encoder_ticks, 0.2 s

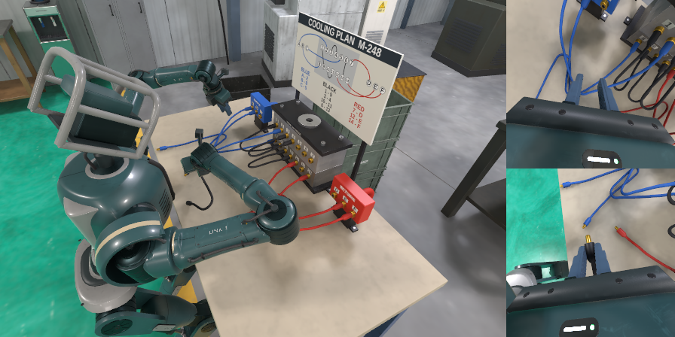R joints 105 21 -89 128 -92 46 25, 273 113 159, 2 69 -72, 100 -2 1, 16. L joints 119 65 -97 108 -93 94 61, 477 337 209, 37 14 -92, 32 -95 -1, 28. Torso joints 323. Base. Camera 118 -634 808, 33 67 -67, 90 -44 1
3241,2291,1034,3507,996,2567,2329,16,3402,2782,949,3281,989,3121,2739,28,323,0,0,2048

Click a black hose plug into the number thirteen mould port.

3286,2326,1082,3516,1001,2583,2420,0,3401,2783,949,3282,988,3120,2739,28,323,0,0,2048
